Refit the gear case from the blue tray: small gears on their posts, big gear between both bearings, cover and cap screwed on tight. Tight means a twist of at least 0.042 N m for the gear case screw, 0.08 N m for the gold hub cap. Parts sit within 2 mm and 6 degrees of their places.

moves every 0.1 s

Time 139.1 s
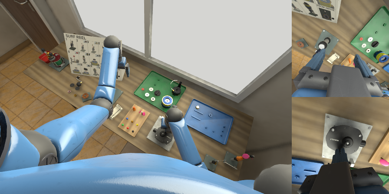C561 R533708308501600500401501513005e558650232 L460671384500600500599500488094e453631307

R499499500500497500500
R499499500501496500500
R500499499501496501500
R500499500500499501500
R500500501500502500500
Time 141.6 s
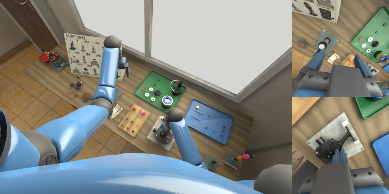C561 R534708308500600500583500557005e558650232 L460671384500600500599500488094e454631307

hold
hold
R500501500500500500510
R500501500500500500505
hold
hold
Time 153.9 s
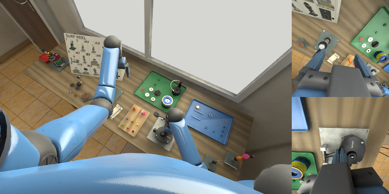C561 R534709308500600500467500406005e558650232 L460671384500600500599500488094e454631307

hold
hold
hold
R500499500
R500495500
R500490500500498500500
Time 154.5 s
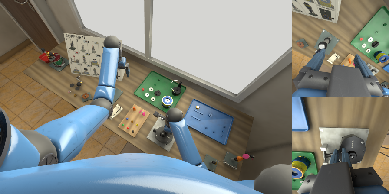C561 R534708308500600500467500406014e558650232 L460671384500600500599500488094e454631307

R504486503500489500500
R511483508500479500521
R523485517500471500500
R533491525500465500500
R540495530500460500500
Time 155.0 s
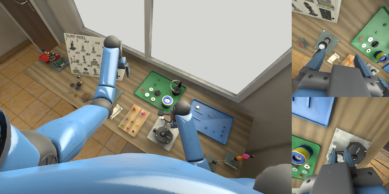C561 R541701314500600500502500400024e557650237 L460671384500600500599500488094e454631307

R543497532500457499500
R544499533500456499500
R544500533500455499500
R544501533500455500500
R544502533500456500500
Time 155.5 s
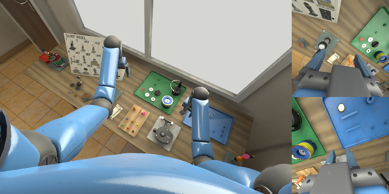C561 R567700334499600499581500441035e558649255 L460671384500600500599500488094e454631307

R544505533501459499500
R543508532501463499500
R538513528500468499500
R530517523500474499500
R519520514501485499500
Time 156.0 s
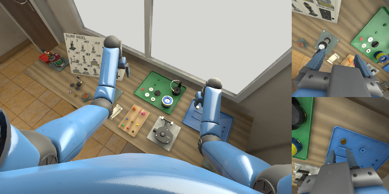C561 R587705349499600499600501498035e566642274 L460671384500600500599500488094e454631307

R509520507501495500500
R503516503
R500510501
R500504500
hold
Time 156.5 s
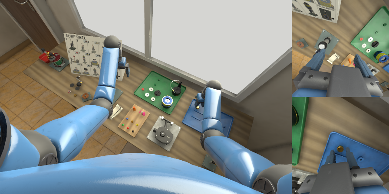C561 R591714352499600500600501507035e568641277 L460671384500600500599500488094e454631307

hold
hold
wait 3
R499505498
R499509497500500499500
R499511498
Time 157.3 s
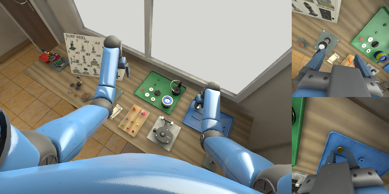C561 R591716351500600500600500507035e568641276 L460671384500600500599500488094e454631307

R500510500
R500508500
R500506500
R500504500
hold
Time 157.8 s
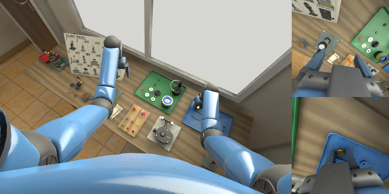C561 R591720351500600500600500507035e568640278 L460671384500600500599500488094e454631307

hold
hold
R500500500500500500465
hold
R500500500
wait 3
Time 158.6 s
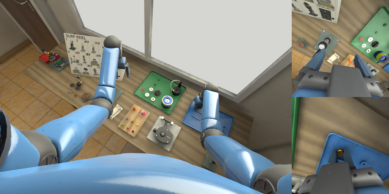C561 R591720352500600500600500507023e568640278 L460671384500600500599500488094e454631307

hold
hold
R500495499
R500490499500498500500
R499483499500488500500
R497475498500477500500
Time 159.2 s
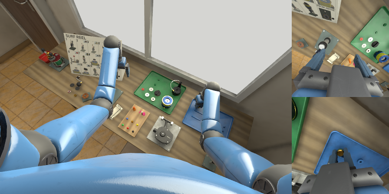C561 R590715351501600500598499519023e568641276 L460671384500600500599500488094e454631307

R489469492500469500500
R480467484499464500500
R468470476499460500500
R460477470500456500500
R456486466500453500500
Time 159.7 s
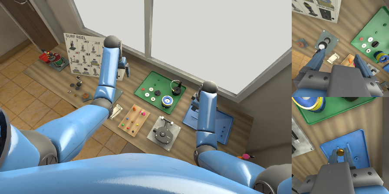C561 R578700341501600501566499575023e561647263 L460671384500600500599500488094e454631307

R454492465499451501500
R454495465499451501500
R453496465499451500500
R453497465499452500500
R453497465500454501500
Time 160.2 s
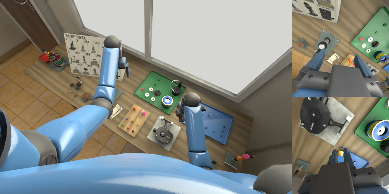C561 R550696320501600500470500596023e556650243 L460671384500600500599500488094e454631307

R454499464500458501500
R455500465499462501500
R459504469499466501500
R465508474500473501500
R476512482500485500500
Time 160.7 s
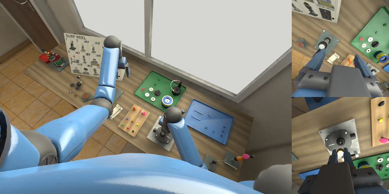C561 R529698304500600501420500560023e559650231 L460671384500600500599500488094e454631307

R486515489500495500500
R493514495
R497510499
R499505500
hold
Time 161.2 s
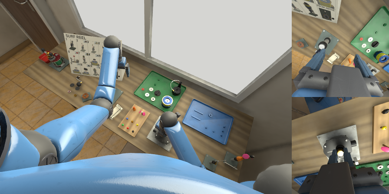C561 R526704302500600501419500559023e560650229 L460671384500600500599500488094e454631307

hold
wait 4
R500501500
R500503500499500500500
R501504500
R501503501500499500500
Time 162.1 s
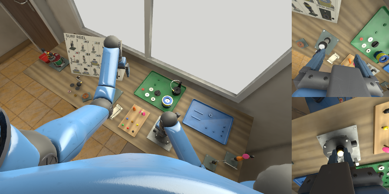C561 R526705302500600500419500559023e560650230 L460671384500600500599500488094e454631307

R499502500500497500500
R498500500500496500500
R499500499500499501500
R499500499500504501500
R500500499500506500500
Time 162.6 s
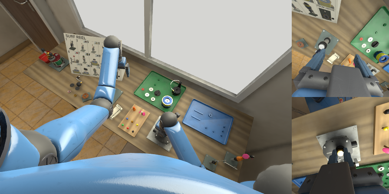C561 R526706302500600500419500559023e560650230 L460671384500600500599500488094e454631307

R501500499500506500500
R501500499500501500500
R500500500500496500500
hold
hold
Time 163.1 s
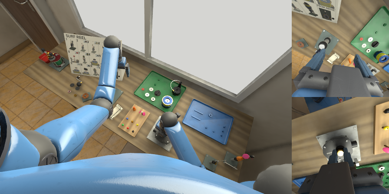C561 R526706302500600500419500559023e560650230 L460671384500600500599500488094e454631307

hold
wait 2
R500501500500503500500
R500501500500522500500
R500501500500542500500
R500501500500551500500
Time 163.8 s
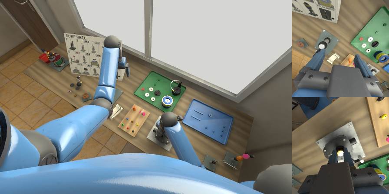C561 R526706302500600500442500582023e560650230 L460671384500600500599500488094e454631307

R500501500500553500500
R500501500500553500500
R500501500500553500500
R500501500500554500500
R500501500500554500500
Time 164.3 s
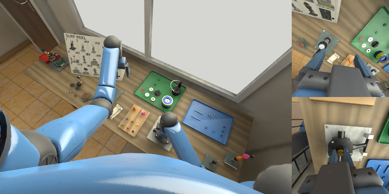C561 R526706302500600500538500592023e560650230 L460671384500600500599500488094e454631307

R500501500500553500500
R500501500500553500500
R500501500500553500500
R500501501500550500500
R500501501500531500500
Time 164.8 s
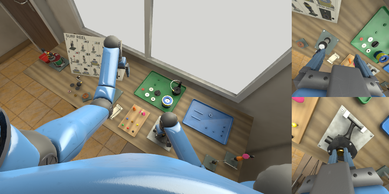C561 R526706302500600500598500519023e560650230 L460671384500600500599500488094e454631307

R500501501500511500500
hold
hold
R500500500
hold
hold
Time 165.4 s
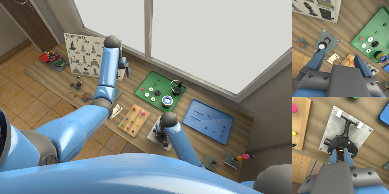C561 R526706302500600500600500510023e560650230 L460671384500600500599500488094e454631307

hold
R500500500500500500510
R500500500500500500506
hold
hold
hold
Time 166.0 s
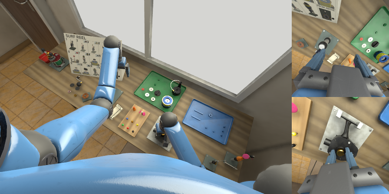C561 R526706302500600500600500510029e560650230 L460671384500600500599500488094e454631307

R500500495
R501501490
R504501490
R507501494
R505500504
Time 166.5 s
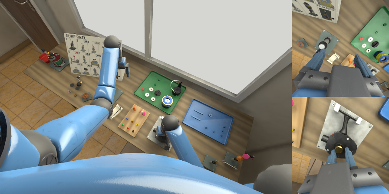C561 R528706299499600500599501510030e562649226 L460671384500600500599500488094e454631307

R503500512
R502500518
R501500518
R497500512
R492500504
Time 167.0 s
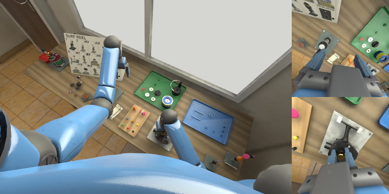C561 R526706305500600500600500510029e559650232 L460671384500600500599500488094e454631306

R492499495
R497499487
R498499482
R499500481
R503500488
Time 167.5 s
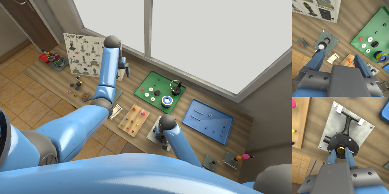C561 R525706299501600500600499510030e561650228 L460671384500600500599500488094e453631307

R509500496
R508499506
R503500513
R502500517
R501500518
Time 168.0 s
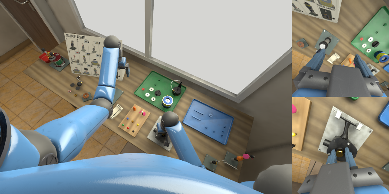C561 R527706303499600500599501510030e561650230 L460671384500600500599500488094e454631307

R497500512
R491500504
R492499494
R497499487
R498499482
